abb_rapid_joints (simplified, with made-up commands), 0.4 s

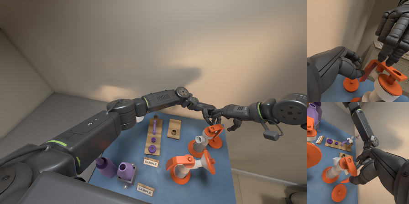R joints 109 69 -119 123 101 -40 -17, 431 -188 239, -1 3 -100, 46 89 2, 48, tips 12 11 104, 20 70 105, 6 73 105, -8 33 55, -18 33 50. L joints 61 1 -79 49 137 -53 -23, 480 -187 173, -70 -55 -47, -57 82 -10, 20, tips 13 -23 105, 20 -55 105, 6 -55 105, -8 -34 55, -18 -33 48. Torso joints 851. Base. Camera 130 16 658, 63 16 -76, 24 -97 0
T_ROB_R: MoveAbsJ [109.1,69.5,-119.2,123.3,100.8,-40.1,-16.7], v10, fine, tool0;
T_ROB_R: g_MoveTo 47.7;
T_ROB_R: Set_thumb [12.5,11.3,104.2];
T_ROB_R: Set_index [20.0,70.0,105.2];
T_ROB_R: Set_middle [5.6,73.2,105.1];
T_ROB_R: Set_ring [-8.1,33.4,55.2];
T_ROB_R: Set_little [-17.9,32.6,49.8];
T_ROB_L: MoveAbsJ [61.1,0.7,-78.7,48.8,136.7,-53.2,-23.2], v10, fine, tool0;
T_ROB_L: g_MoveTo 19.8;
T_ROB_L: Set_thumb [12.7,-22.9,104.7];
T_ROB_L: Set_index [20.4,-55.5,105.4];
T_ROB_L: Set_middle [5.7,-55.1,105.1];
T_ROB_L: Set_ring [-8.5,-33.5,55.2];
T_ROB_L: Set_little [-18.2,-33.0,48.5];
Set_torso [851.0];
Set_base [0.0,0.0,0.0];

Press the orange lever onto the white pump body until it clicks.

T_ROB_R: MoveAbsJ [108.8,69.1,-120.5,123.0,99.4,-38.6,-15.9], v20, fine, tool0;
T_ROB_R: g_MoveTo 35.7;
T_ROB_R: Set_thumb [12.5,16.4,104.2];
T_ROB_R: Set_index [20.0,62.0,105.2];
T_ROB_R: Set_middle [5.5,65.2,105.1];
T_ROB_R: Set_ring [-8.2,33.1,54.5];
T_ROB_R: Set_little [-17.5,32.7,49.1];
T_ROB_L: MoveAbsJ [60.9,0.4,-78.6,48.3,136.8,-53.5,-23.6], v10, fine, tool0;
T_ROB_L: Set_thumb [12.5,-22.7,104.7];
T_ROB_L: Set_index [20.4,-55.0,105.4];
T_ROB_L: Set_middle [5.7,-55.2,105.1];
T_ROB_L: Set_ring [-8.5,-33.5,55.3];
T_ROB_L: Set_little [-18.2,-32.9,49.2];
Set_torso [853.2];
Set_base [0.1,0.1,0.0];
